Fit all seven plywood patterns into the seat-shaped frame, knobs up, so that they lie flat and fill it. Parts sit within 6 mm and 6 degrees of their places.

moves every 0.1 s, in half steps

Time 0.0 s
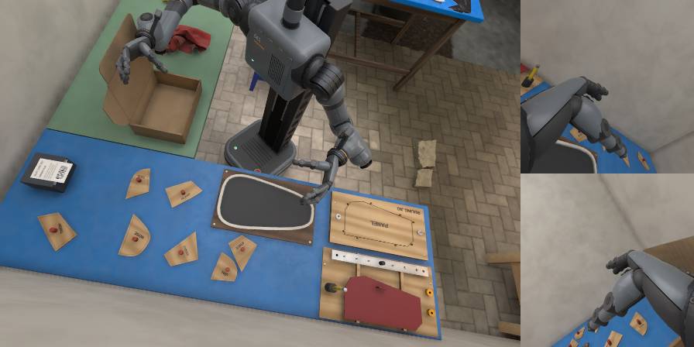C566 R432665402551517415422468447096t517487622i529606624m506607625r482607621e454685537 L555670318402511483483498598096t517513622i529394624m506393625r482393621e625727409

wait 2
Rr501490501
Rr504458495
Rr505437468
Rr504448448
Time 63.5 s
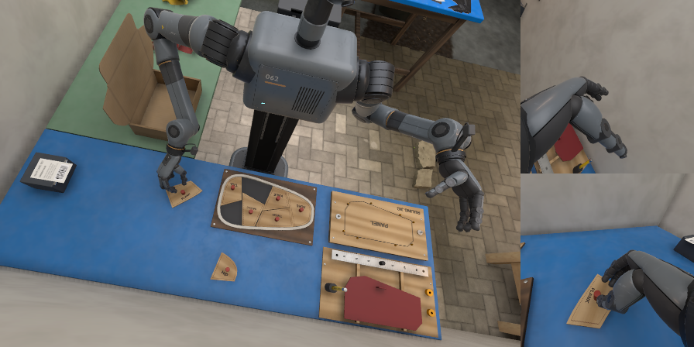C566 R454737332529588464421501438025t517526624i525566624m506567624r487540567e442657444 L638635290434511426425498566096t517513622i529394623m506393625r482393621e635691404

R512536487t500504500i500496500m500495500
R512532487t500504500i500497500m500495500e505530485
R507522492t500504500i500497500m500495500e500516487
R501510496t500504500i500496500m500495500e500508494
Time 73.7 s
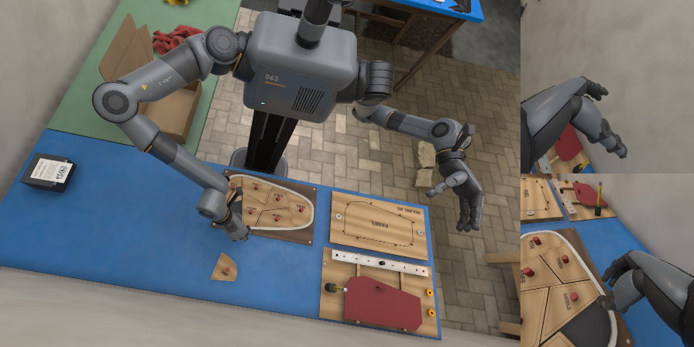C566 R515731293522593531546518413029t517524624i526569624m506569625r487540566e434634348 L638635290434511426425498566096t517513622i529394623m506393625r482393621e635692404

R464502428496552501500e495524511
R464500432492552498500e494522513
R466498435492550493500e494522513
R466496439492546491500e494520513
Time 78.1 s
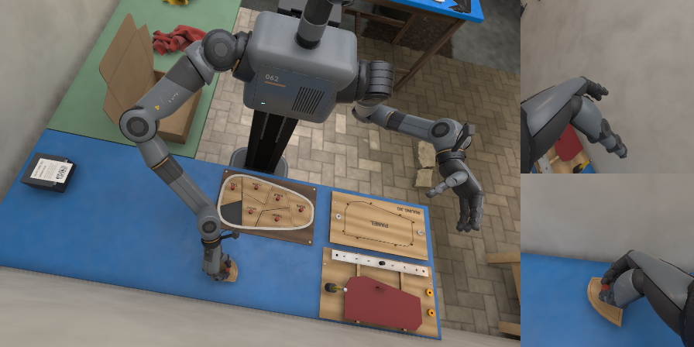C566 R503739257547586480461500408010t517534624i525561624m506559625r487541561e440658350 L638635289434511426425498566096t517513622i529394623m506393625r482393621e635692404

R501424504499490502500m500497499
R501424511499480502500e473428498
R498448512500472500500
R498474514502464501500r500500501
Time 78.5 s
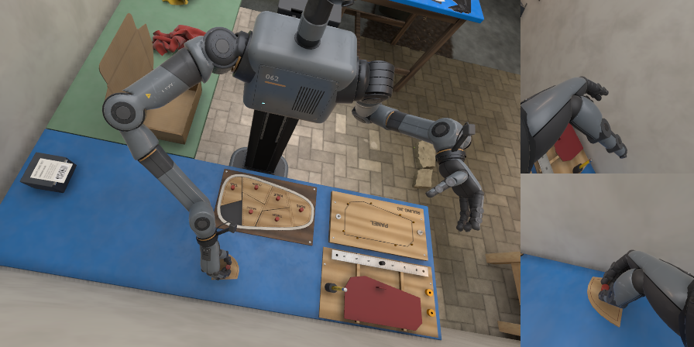C566 R504727259548587486474499403009t517534624i525561624m506559625r487541560e435645350 L638635290434511426425498566096t517513622i529394623m506393625r482393621e635692404

R499492516502462501500
R500498515500462500500
R497500516500462500500
R499498516500462500500
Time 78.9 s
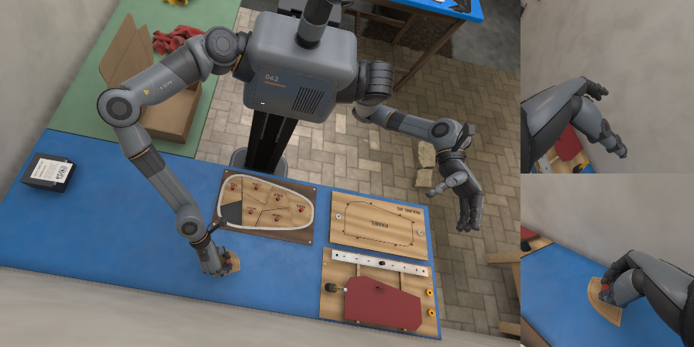C566 R504726263549587501503500400009t517534624i525561624m506559625r487541561e435639349 L638635289434511426425498566096t517513622i529394623m506393625r482393621e635692404

R501498517499462502500
R502498515499464502500
R500498515502464501500
R499498516502462501500
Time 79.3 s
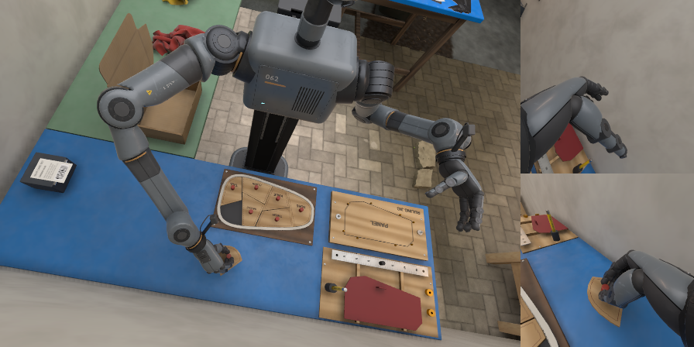C566 R504725267546587517535500406009t517534624i525561624m506559625r487541561e437634345 L638635290434511426425498566096t517513622i529394623m506393625r482393621e635692404

R501498517499462502500
R501500517499464502500
R502500515500464500500
R502498515500462500500
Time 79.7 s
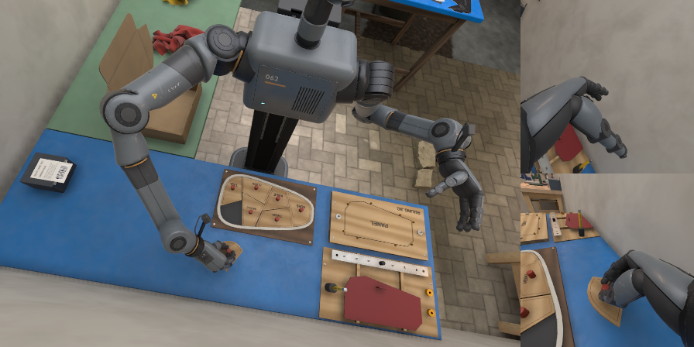C566 R504725271538588529560500420009t517534624i525561624m506559625r487541561e441632341 L638635290434511425425498566096t517513622i529394623m506393625r482393621e635692404

R501498517500462500500
R501498517500462500500
R503498518499462502500
R503500518499464502500
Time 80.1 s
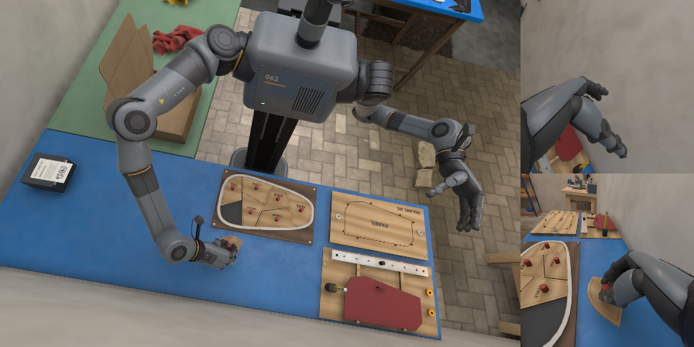C566 R504725276528588538581500441009t517534624i525561624m506559625r487541561e445632336 L638635290434511425425498566096t517513622i529394623m506393625r482393621e635692404

R501500517500464500500
R501498517500464500500
R503498518500462500500
R503498518498462499500
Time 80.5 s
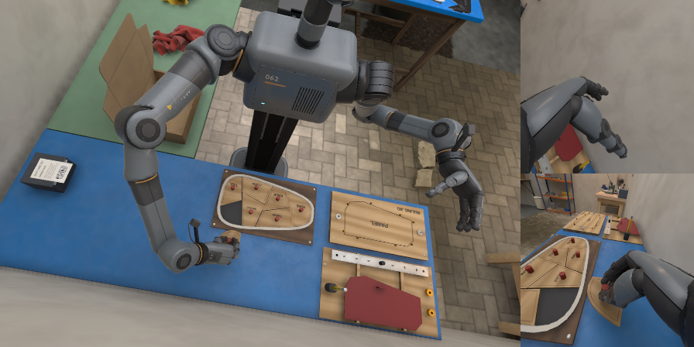C566 R504725280516588544594500466009t517534624i525561624m506559625r487541561e451633332 L638635290434511426425498566096t517513622i529394623m506393625r482393621e635692404

R503498518498464499500
R503498518499464502500
R503500518499462502500
R503500518500462500500
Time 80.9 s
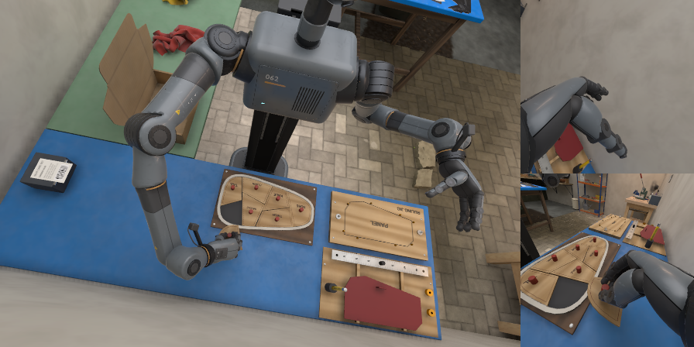C566 R504725284503589546600500494009t517534624i525561624m506559625r487541561e456634329 L638635290434511426425498566096t517513622i529394623m506393625r482393621e635692404

R502498520500464500500
R502498520500464500500
R502498520500462500500
R502498520500462500500
